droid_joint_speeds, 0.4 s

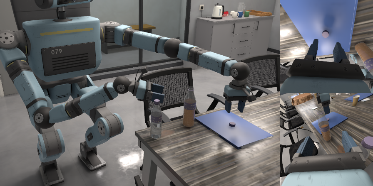R joints 43 -8 -47 85 -152 41 2, 647 219 159, 56 80 -22, 82 -57 0, 83. L joints 85 26 -81 24 -98 89 -29, 834 483 98, 0 0 -100, -46 -89 0, 46. Torso joints 40. Camera 1541 -450 650, -78 49 -40, 53 85 0

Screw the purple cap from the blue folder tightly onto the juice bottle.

[0.03, -0.15, -0.11, -0.45, 0.09, -0.33, -0.15, 0.11, 0.00, -0.01, 0.00, -0.01, 0.00, 0.00, -0.01, 0.51, 0.000]
